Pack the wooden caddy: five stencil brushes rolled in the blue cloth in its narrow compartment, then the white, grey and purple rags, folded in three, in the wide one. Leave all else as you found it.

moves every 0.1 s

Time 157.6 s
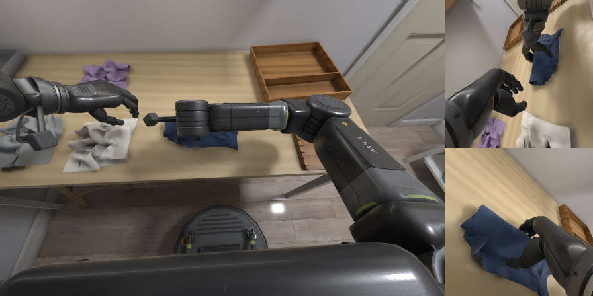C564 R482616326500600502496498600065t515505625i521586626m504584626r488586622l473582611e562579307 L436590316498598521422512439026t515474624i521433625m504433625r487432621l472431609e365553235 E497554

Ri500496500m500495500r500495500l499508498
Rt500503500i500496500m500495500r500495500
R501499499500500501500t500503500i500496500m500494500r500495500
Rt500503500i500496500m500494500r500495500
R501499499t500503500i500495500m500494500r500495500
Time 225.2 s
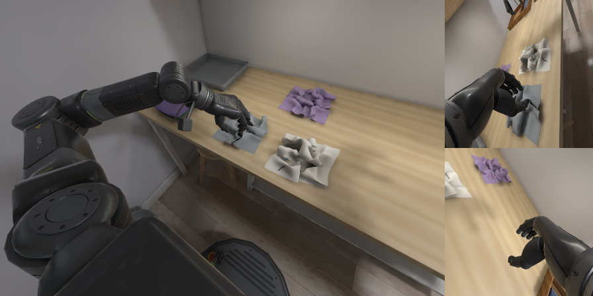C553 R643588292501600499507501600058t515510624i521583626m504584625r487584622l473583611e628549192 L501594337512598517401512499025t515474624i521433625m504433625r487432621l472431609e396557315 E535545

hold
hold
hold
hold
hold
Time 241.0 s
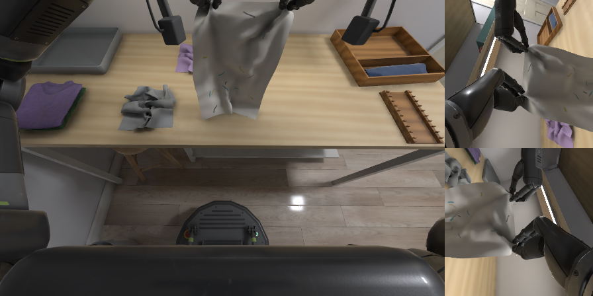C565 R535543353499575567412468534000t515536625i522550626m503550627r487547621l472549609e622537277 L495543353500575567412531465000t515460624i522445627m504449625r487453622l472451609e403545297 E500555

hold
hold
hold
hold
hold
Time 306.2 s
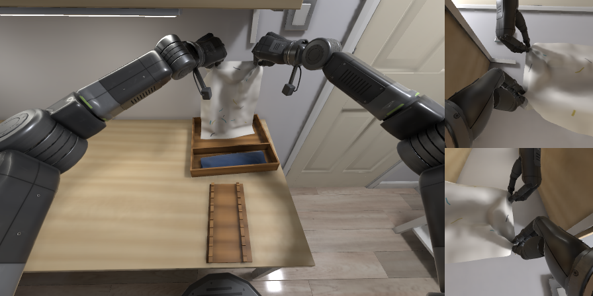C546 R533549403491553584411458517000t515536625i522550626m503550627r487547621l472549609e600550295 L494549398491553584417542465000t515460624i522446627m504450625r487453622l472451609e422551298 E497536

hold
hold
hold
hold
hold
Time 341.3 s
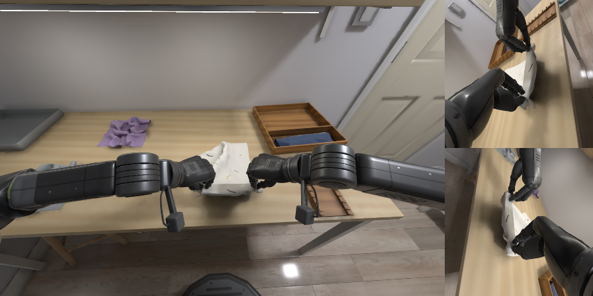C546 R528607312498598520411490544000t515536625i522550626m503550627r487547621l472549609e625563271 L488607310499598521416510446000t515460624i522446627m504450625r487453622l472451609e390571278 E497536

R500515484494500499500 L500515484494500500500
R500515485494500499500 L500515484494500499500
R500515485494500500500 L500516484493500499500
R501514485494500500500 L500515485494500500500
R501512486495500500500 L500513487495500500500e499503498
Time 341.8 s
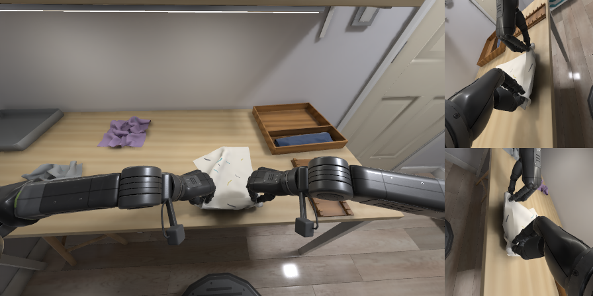C546 R528615305499600510411495544000t515536625i522550626m503550627r487547621l472549609e626565270 L488615303499599510417505445000t515460624i522446627m504450625r487453622l472451609e390575276 E497536

R501511489496500499500 L500510488496500500500
R500506494 L499506493497500500500
R500502497 L499502496
hold
R500499499500500500500
hold
Rt501511497i499494498m501497498r500503501l499502500 Lt501495498i499509497m500500499r500498500l500497501
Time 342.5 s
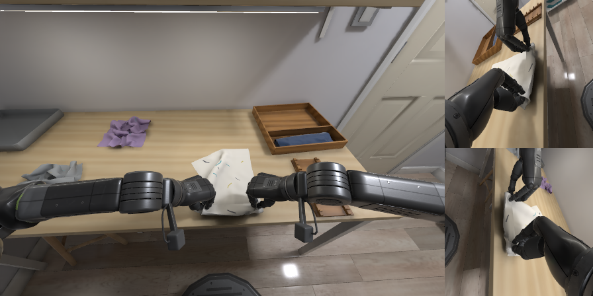C546 R528617302499600507410497544000t515536625i522550626m503550627r487547621l472549609e626566270 L488617300500600507417504445000t515460624i522446627m504450625r487453622l472451609e389576276 E497536

R501497500t501500498i500506500m500508499r500509501l498509501 L499497499t501505500i499497500m500490501r500492500l498489502
R501496500t500488499i500519500m500518499r500519501l499520501 L499496499t500517501i499484500m500484500r500481501l499477501
R501495499t500483499i499521500m500521499r499522501l500521500 L499495499t500520501i499485499m500482500r499475500l500477499
R500496498t500484500i499519499m501516499r501514500 L499496499t500516501i500483499m500485500r500481500
R500496498t500492500i500509499m501509499r501509499l501509499 L499496499t500508500i500491499l502492499
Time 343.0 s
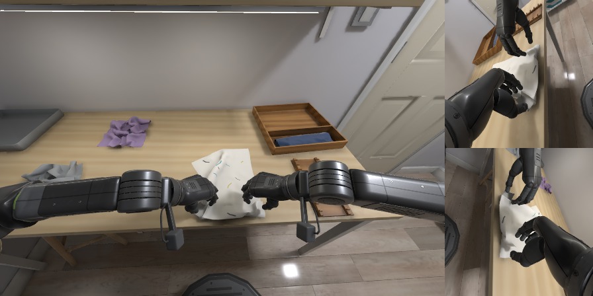C546 R529616302500600507410497544037t515521624i521573625m504572625r487570623l471572610e626566269 L488616300500600507417503445036t515479625i521428626m504429625r487427622l472425609e389575276 E497536

R500497499m500504500r501506499l501506499 L499497498m500495500
R500497499l501504500 L499497499i500499500
R500497499 L500497499
hold
L500499499
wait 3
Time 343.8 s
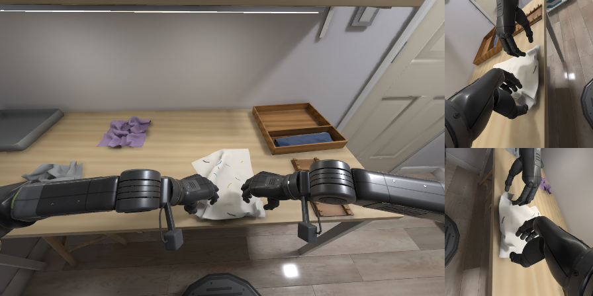C546 R529615302500600507410497544040t515519624i521575625m504575625r488575622l472577609e627565269 L487615300500600507417503445041t515481624i521425626m504425625r487426622l473423610e389575276 E497536

hold
L499499499
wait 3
R500495500 L499492501500498500500
R501491502500501500500 L498484503500497500500
R502485503 L497475506499495499500
R503483504499502500500 L496474508499493499500
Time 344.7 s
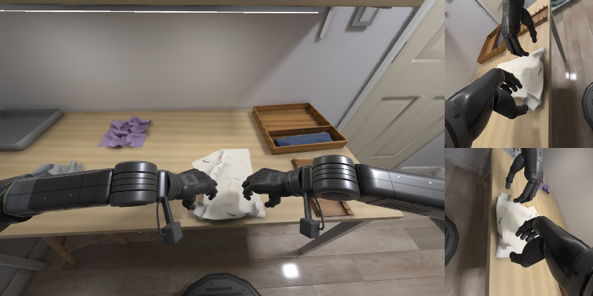C546 R529612303500600507411497545040t515519624i521575625m504575625r488575622l472577609e627564269 L487609302500600506419504441041t515481624i521425626m504425625r487426622l473423610e389572277 E497536

R503481505 L496477511499490499500
R502481507499502500500 L496485512499488500500
R502484510499502500500 L496493514499487500500
R502488513499503500500 L496498515500486499500
R503492517500503500500 L497501516500485499500
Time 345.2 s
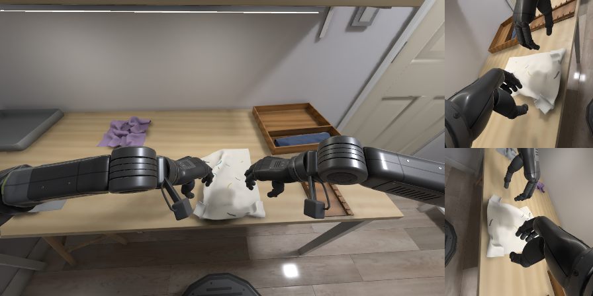C546 R531604308500600505413497549040t515519624i521575625m504575625r488575622l472577609e626561270 L485604308500600505434504425041t515481624i521425626m504425625r487426622l473423610e390569279 E497536

R503495519500504500500 L497502516500485499500
R502498521500504500500e496497507 L497502516500486500500
R502500522500504500500 L496502516500485500500
R502500522500504500500 L496501516500485500500e508499507
R502500522500504500500 L496501516501485499500
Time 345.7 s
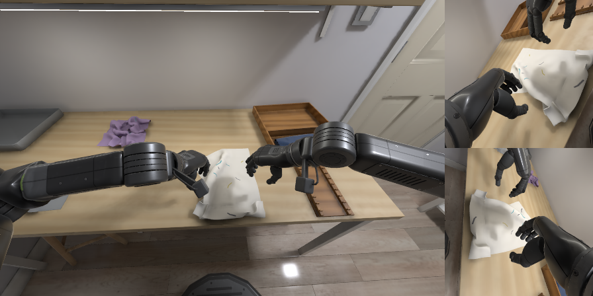C546 R532604319500600504416497555040t515519624i521575625m504575625r488575622l472577609e625560273 L483606317499600504454503411041t515481624i521425626m504425625r487426622l473423610e394571282 E497536

R502500522500504500500 L497501516501486499500
R501501522500504500500 L496502515500485499500
R501500523500504500500 L496501516500485500500
R502500523500504500500 L496501516500485500500
R502500522500503500500 L497501516500485500500
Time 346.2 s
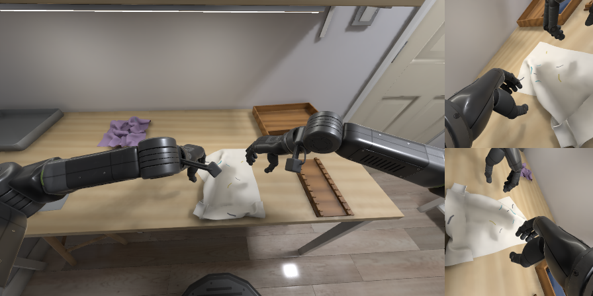C546 R533605330500600504420498560040t515519624i521575625m504575625r488575622l472577609e621561277 L481607325499600504478504403041t515481624i521425626m504425625r487426622l473423610e398572285 E497536

R502500522500504500500 L497501516500485499500
R501499522501504500500 L496501516500485499500
R502499522501504500500 L496501516500486499500
R502500522500504500500 L496501515500486500500
R502500522500504500500 L497501515501485500500e513499508
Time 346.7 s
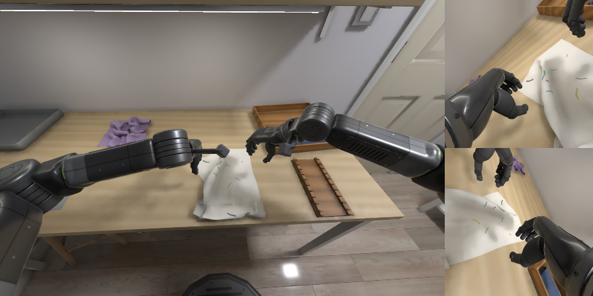C546 R534605340500600504424498564040t515519624i521575625m504575625r488575622l472577609e618562281 L480608332500600503500503400041t515481624i521425626m504425625r487426622l473423610e404573288 E497536

R502500521500503500500 L496503516501485500500e512499507
R501500519501503500500 L497506516500486499500
R501500517500503500500 L497512514500488499500
R501500515500503500500 L498517513500490500500
R501499513e496497505 L498519511499492500500
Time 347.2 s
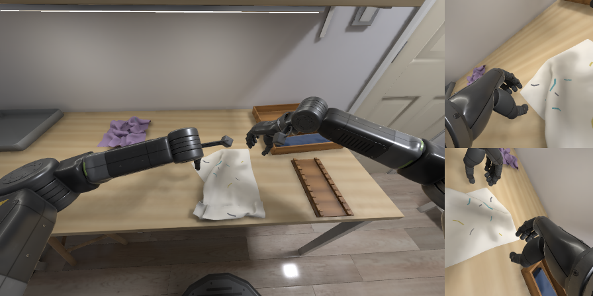C546 R535606350500600503427498569040t515519624i521575625m504575625r488575622l472577609e614563284 L479614341500600503524503403041t515481624i521425626m504425625r487426622l473423610e409575290 E497536

R501499511501502500500 L499519509499494500500
R500499508 L499516506500495500500
R500499506500502500500 L499512505
R500499503500501500500 L499505502500498500500
L499502500
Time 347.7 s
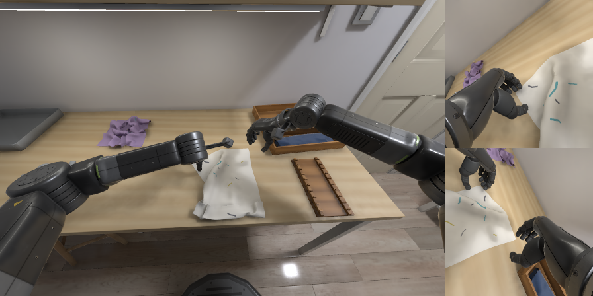C546 R535606354500600503429498570040t515519624i521575625m504575625r488575622l472577609e613562286 L478620343499600502530502405041t515481624i521425626m504425625r487426622l473423610e412578291 E497536

hold
hold
L500501499
L500503499
L500505499
R499498499 L499505499
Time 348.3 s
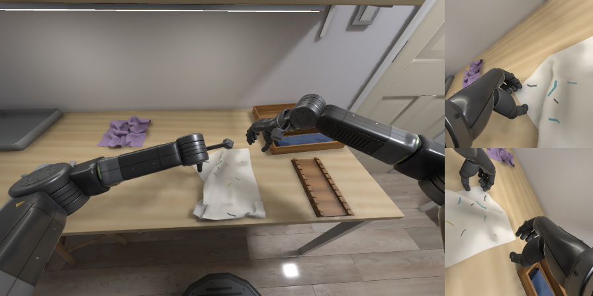C546 R535606354500600503429498570040t515519624i521575625m504575625r488575622l472577609e613562286 L479621343499600502530502405041t515481624i521425626m504425625r487426622l473423610e412579290 E497536

L499505499
L499504499
hold
Lt500499500
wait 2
Lt500495500i500506500m500505500r500506500l500504500
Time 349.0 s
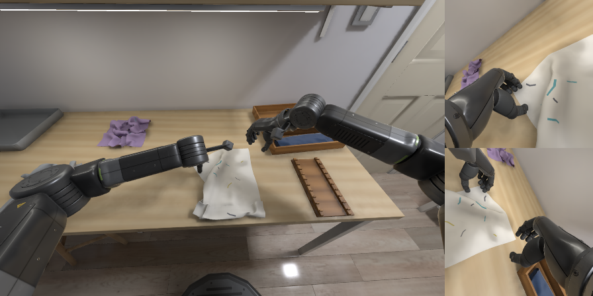C546 R535606354500600503429498570040t515519624i521575625m504575625r488575622l472577609e613562286 L479623343500600502530502405040t515481624i521426626m504426625r487426622l473423610e412580290 E497536

hold
Li500506500m500505500r500506500
L499501499t501495500i500506500m500505500r500506500l500504500
Li500506500m500505500r500506500l500504500
Lt501495500i500507500m500505500r500506500l500504500
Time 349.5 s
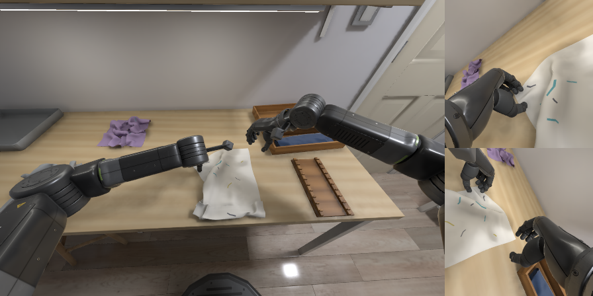C546 R535606354500600503429498570040t515519624i521575625m504575625r488575622l472577609e613562286 L479622343500600502530502405027t515476625i521434626m504433625r487435622l473429610e412580290 E497536

Lt500495500i500507500m500505500r500506500l500505500
Lt500495500i500507500m500505500r500506500l500505500
Lt500495500i500507499m500505500r500506500l500505500
Lt500495500i500508499m500505500r501506499l500506500
Lt500494500i500507500m500505500r501506499l500506500
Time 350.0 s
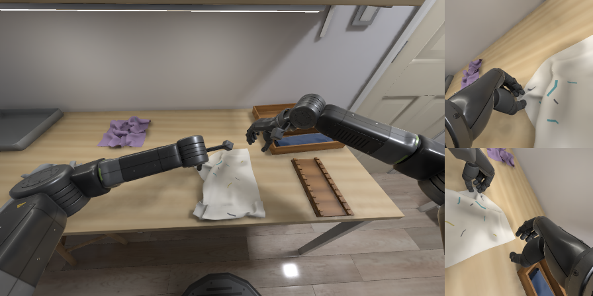C546 R535606354500600503429498570040t515519624i521575625m504575625r488575622l472577609e613562286 L479622343500600502530502405010t515469625i521446626m504442625r488446622l472438610e412580290 E497536

Lt500494500i500505500m500505500r500506500l500506500
Lt500494500i500507499m500505500l500506500
Lt500494500m500505500r500505500l500506500
Lt500493500m500506500l500506500
Lt500497499m500506499l500506499
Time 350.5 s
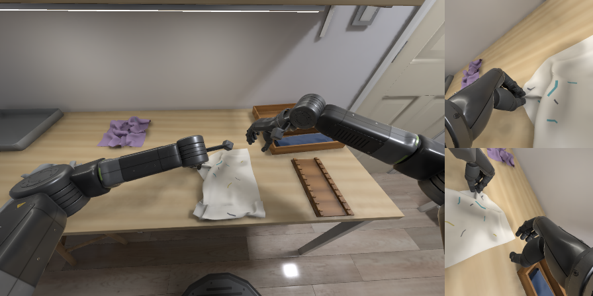C546 R535606354500600503429498570040t515519624i521575625m504575625r488575622l472577609e613562286 L479622343499600502530502405000t515464626i522450625m504448626r488452622l472447610e412580290 E497536

Lt501494498i499504499m500502499
Lt501489497i499506498m500502499
Lt502484496i499508497m500502499
hold
Lt502485495
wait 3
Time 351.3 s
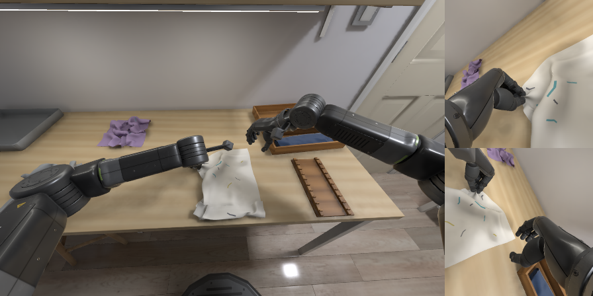C546 R535606354500600503429498570040t515519624i521575625m504575625r488575622l472577609e613562286 L479622343500600502530502405000t514463625i523450626m504450625r488453622l472451609e412580290 E497536

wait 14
R498501501500502500500 L499496499e499495501
R496503503500504500500 L499491500500501500500
R493505506500507500500 L498490503501504500500
R491506507500509501500 L496492506501508500500
R490508508500511501500 L494495510500512500500
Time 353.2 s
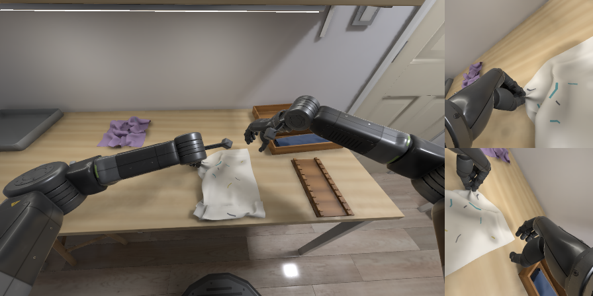C546 R533608356500600503435498576040t515519624i521575625m504575625r488575622l472577609e610562288 L478620344499600503525503403000t514462625i523450626m503450625r488453622l472451609e410578290 E497536

R491511508500513500500 L493497513500515500500
R491512506500513500500 L492498515500516500500
R493513504500513500500 L492498515500516500500
R494512503500512501500 L493498513500514499500
R495512502500512500500 L494499511501513499500
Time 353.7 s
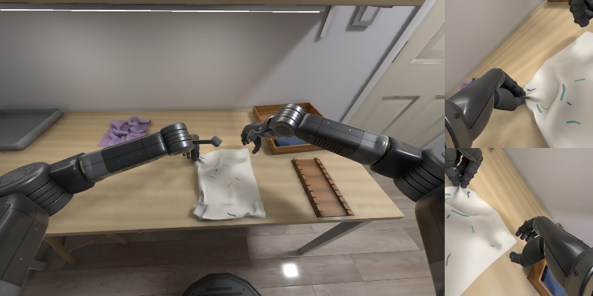C546 R530614359500600502452498588040t515519624i521575625m504575625r488575622l472577609e606566291 L475619351500600502500502400000t514462625i523450626m503450625r488453622l472451609e405576288 E497536

R495510502500510500500 L495499510501512500500
R496508501500508500500 L496499509500510500500
R497507501500507500500 L496498508500508500500
R497506500500506500500 L497498506500507500500e497495499
R498504500500505500500 L498498504501506500500
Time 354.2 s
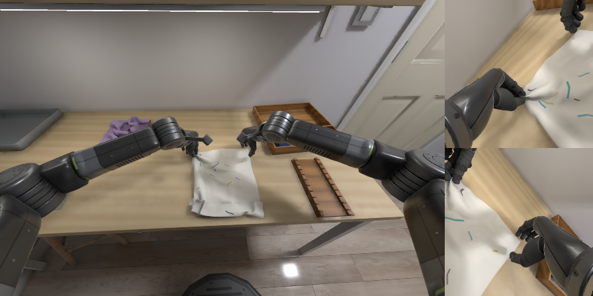C546 R528619360500600502465498594040t515519624i521575625m504575625r488575622l472577609e603568293 L473619356500600502484502401000t514462625i523450626m503450625r488453622l472451609e402574286 E497536

R499502500500504500500 L498499502
L499500500500502499500
hold
hold
hold
R499501499
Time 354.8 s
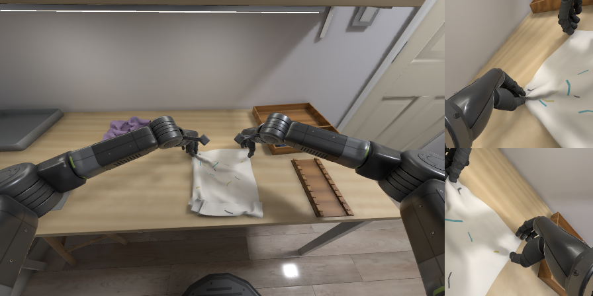C546 R527620361500600502469498595040t515519624i521575625m504575625r488575622l472577609e602569293 L473619357501600502480503402000t514462625i523450626m503450625r488453622l472451609e402574286 E497536

R498503498
R498505498
R498505498
R498505498
R498504497
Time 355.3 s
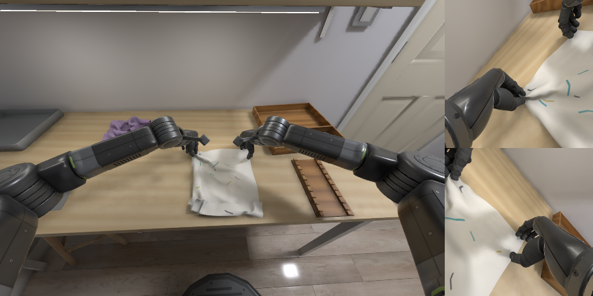C546 R527622360500600502468498595040t515519624i521575625m504575625r488575622l472577609e602570293 L473619357501600502480503402000t514462625i523450626m503450625r488453622l472451609e402574286 E497536

R499502498
hold
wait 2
Rt500503500i500498500m500497500r500497500l500498500
Rt500505500i500496500m500495500r500495500l500496500
Rm500495500r500495500l500496500
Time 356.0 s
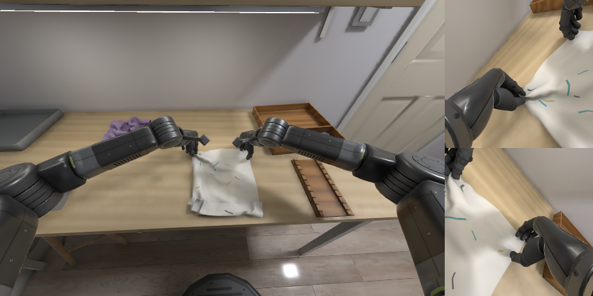C546 R526623360500600502469498595036t515521624i521573625m504572625r488573622l472575609e601571293 L473619357501600502480503402000t514462625i523450626m503450625r488453622l472451609e402574286 E497536

Rt500504500i500496500m500495500r500495500l500496500
Rt500504500i500496500m500495500r500495500l500495500
Rm500495500r500495500l500495500
Rt500504500i500496500m500495500r500495500l500495500
Rt500504500m500495500r500494500l500494500
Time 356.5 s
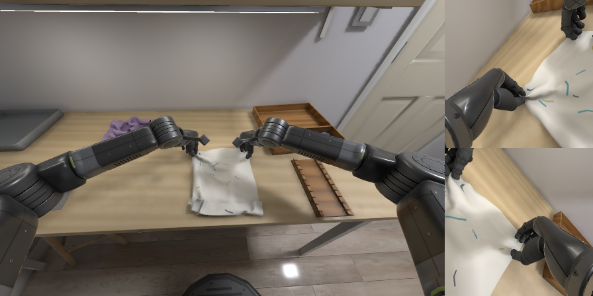C546 R526623360500600502469498595025t515526624i521567625m504564625r488565622l472568609e601571293 L473620357501600502480503402000t514462625i523450626m503450625r488453622l472451609e402574286 E497536

Rt500504500i500496500m500495500r499494500l501494500
Rt500504500i500496500m500495500r500494500l501494500
Rt500505500m500495500r500494500l500494500
Rt500505500i500496500m500495500r500494500l500494500
Rt500505500i500496500m500495500r500494500l500494500
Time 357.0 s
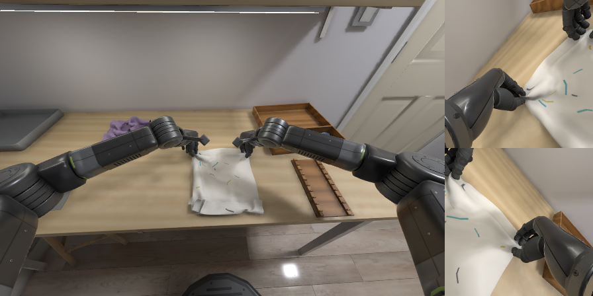C546 R526623360500600502469498595011t515532624i521561625m504556626r488554622l472557610e601571293 L473619357501600502480503402000t514462625i523450626m503450625r488453622l472451609e402574286 E497536

Rt500505500i500496500m500494500r500494500l500494500
Rt500505500i500496500m500494500r500494499l500494500
Rt500506500i500496501m500494500l500494500
Rt500506500i500496501m500495500r500497500
Rt500506500i500494500
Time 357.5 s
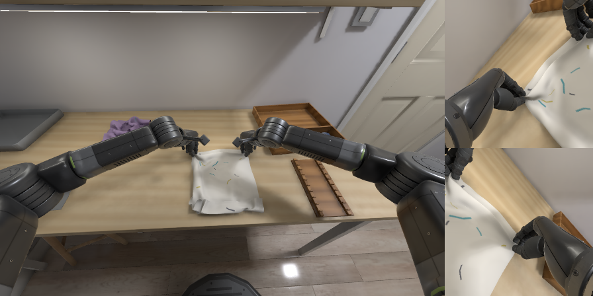C546 R526623360500600502469498595000t515538625i521555626m504548626r487547622l472549610e602571293 L473619357501600502480503402000t514462625i523450626m503450625r488453622l472451609e402574286 E497536

Rt500507500i500492499
Rt500508499i500492498
Rt500507498i499496499m501497498
Rt501512495i499493497m501496497
R500501499t501515495i498492497m501495497
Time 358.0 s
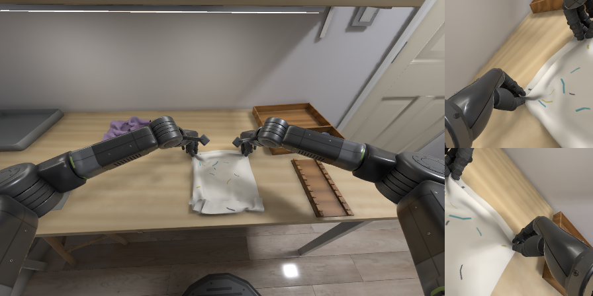C546 R526623360500600502469498595000t515539625i522552626m504549626r488547622l472549610e602571293 L473620357501600502480503402000t514462625i523450626m503450625r488453622l472451609e402574286 E497536

hold
hold
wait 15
R500495498 L499493498501500501500
R500488497501499500500 L499487497502501501500
R501480496503498500500e505489499 L499480495504501501500
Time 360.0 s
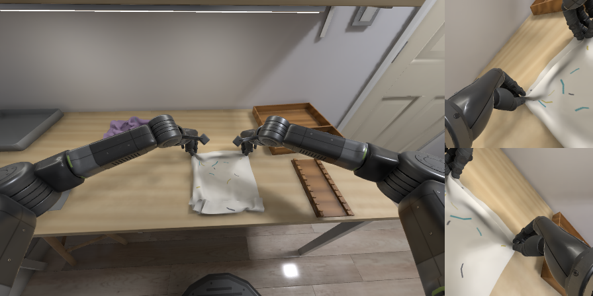C546 R526620359500600503468497595000t515540626i521553626m504549627r488547622l472549610e602570293 L472617356500600504479504402000t514462625i523450626m503450625r488453622l472451609e401573286 E497536

R501476495504498500500 L499478493505501501500
R501474493505499500500 L500476491507501501500
R501475492506500500500 L501477491507501500500
R502475491507500500500 L501477491507500500500
R502476491507500501500 L500477491507500500500
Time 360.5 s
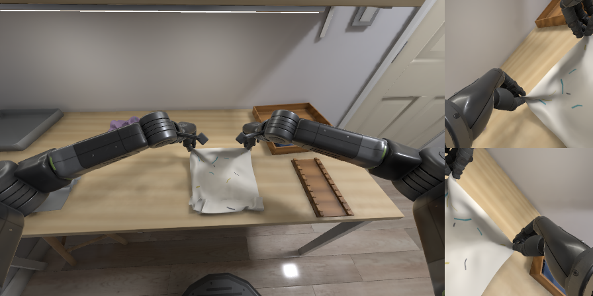C546 R527610357500599511467489594000t515540626i521553626m504549627r488547622l472549610e606565291 L473607354500599514478514403000t514462625i523450626m503450625r488453622l472451609e398570285 E497536

R501476491507500501500 L501477490507500501500e494491498
R501477491508500500500 L501477491507500501500
R501476491508500500500 L501477491507500501500
R501476491507500500500 L500477491508500500500
R501476491507500500500e506491496 L500477490508500500500
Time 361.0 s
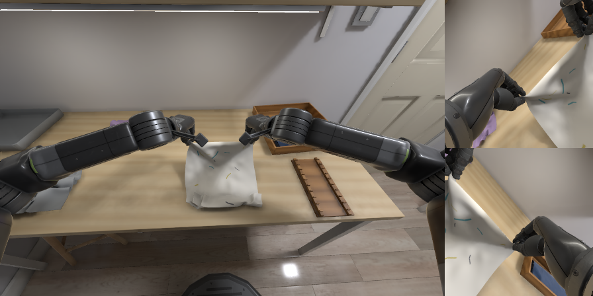C546 R528597353499597525467476591000t515540626i521553626m504549627r488547622l472549610e610563289 L473595349499596528478527406000t514462625i523450626m503450625r488453622l472451609e395567283 E497536

R501476491507500500500 L500477491507500500500
R501476491508500500500 L500476491507500501500
R501477491508500501500 L500477491507500501500
R502477491508500501500 L501478491508500501500
R502476491507500500500 L501477491508500500500e497491499
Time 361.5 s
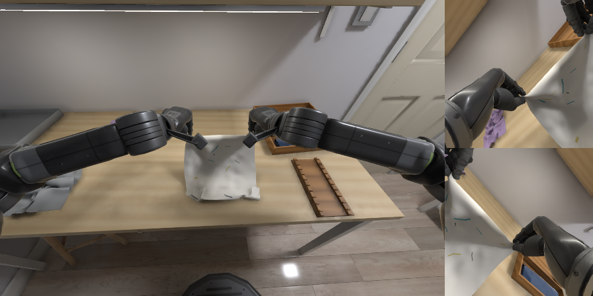C546 R528586350498593538467464587000t515540626i521553626m504549627r488547622l472549610e613560286 L473584346497592540478538410000t514462625i523450626m503450626r488453622l472451609e394564283 E497536

R501476491507500500500 L501477491507500500500
R501476490507500500500 L500476491507500500500
R501477491508500500500 L500478491507500501500
R501476491508500500500e505492496 L500477491508500501500
R501476491508500501500e504491496 L500478491508500501500
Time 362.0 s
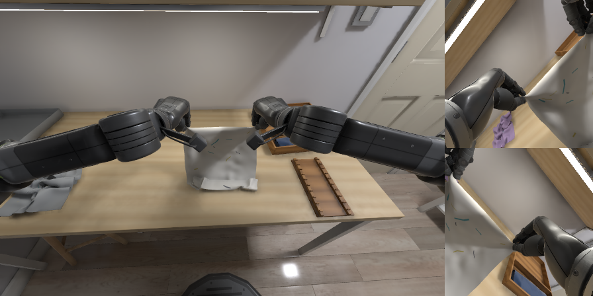C546 R529574346497587549467453582000t515540626i521553626m504549627r488547622l472549610e614557285 L474573342497586551477549416000t514462625i523450626m503450626r488453622l472451609e393560282 E497536

R501476491507500501500 L500477490507500500500
R501477491507499500500 L501477490507499500500
R501476492508499500500 L501477491507499501500
R501476492508499500500 L501478491507499501500
R501477491508499501500 L500477491507500501500
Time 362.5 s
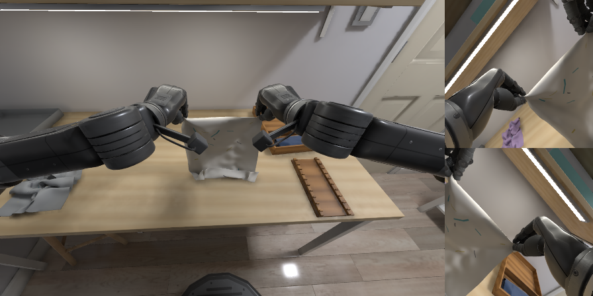C546 R529564343496581559467443576000t515540626i521553626m504549627r488547622l472549610e616554283 L474563339496580560478558421000t514462625i523450626m503450626r488453622l472451609e393556283 E497536

R501476491508500501500t501514495 L500477490507500500500e501490500
R501476491508500501500 L500477490508500501500e501489500
R501476492507500500500 L501478491508499501500e501488501
R501476492507499500500 L501478491507499501500e503490502
R501476492508499500500 L501478491507499500500e503491502
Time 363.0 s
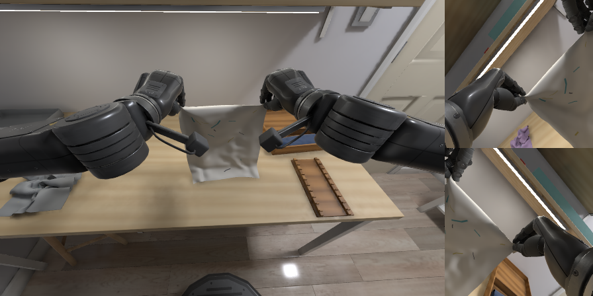C546 R530552340494572569467433567000t515540625i521553626m504549627r488547622l472549610e618551282 L475551335494571570478567430000t514462625i523450626m503450626r488453622l472451609e394551284 E497536

R501477491508499501500 L500478491507499500500
R500477491508499501500 L500477491507500500500
R500476491508499501500 L500477490507500501500
R500477492507500500500e501491498 L500478490507499501500
R501477492507500500500 L500479491507499501500
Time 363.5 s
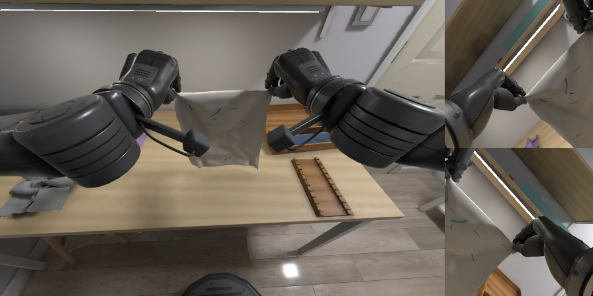C546 R530540336493562578467425557000t515540625i521553626m504549627r488547622l472549610e618548280 L475540331493562578478575438000t514462625i523450626m503450626r488453622l472451609e395547284 E497536

R501480493506500500500 L500481493507499500500
R501484494505499500500 L500485494505500500500
R500490496503500500500 L500491496503500500500
R500495498502500500500
hold
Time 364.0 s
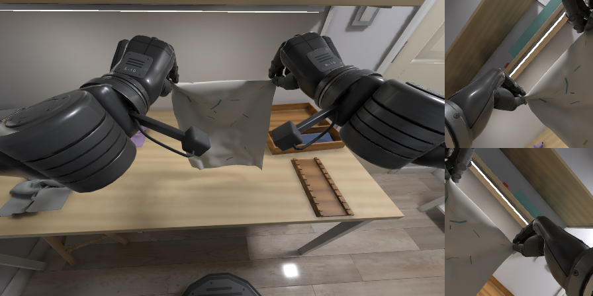C546 R530535335492557582467421552000t515540625i521553626m504549627r488547622l472549610e619546280 L475535330493557582478579443000t514462625i523450626m503450626r488453622l472451609e396545284 E497536

hold
hold
hold
hold
hold
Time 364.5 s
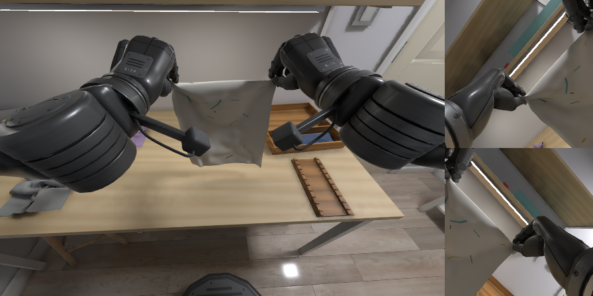C546 R530535335492557582467421552000t515540625i521553626m504549627r488547622l472549610e619546280 L475535330493557582478579443000t514462625i523450626m503450626r488453622l472451609e396545284 E497536

hold
hold
hold
hold
hold
